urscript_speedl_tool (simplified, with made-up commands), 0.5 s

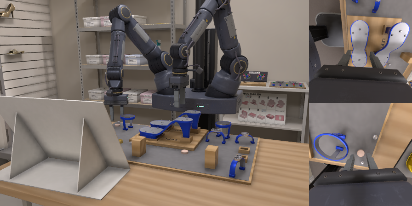R -193 369 1340, 0 100 0, -99 0 11, 37. L 106 266 1198, 0 100 0, -44 0 -90, 58. Base. Camera 1199, 0 22 98, 100 2 0

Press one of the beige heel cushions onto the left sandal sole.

right: speedl(in_tool([0.000, 0.000, 0.000, 0.00, 0.00, 0.00]), a=5)
right: rq_move(169)
left: speedl(in_tool([0.079, 0.156, -0.008, 0.00, -0.01, 1.13]), a=5)
left: rq_move(169)
set_base([0.000, 0.000, 0.000])
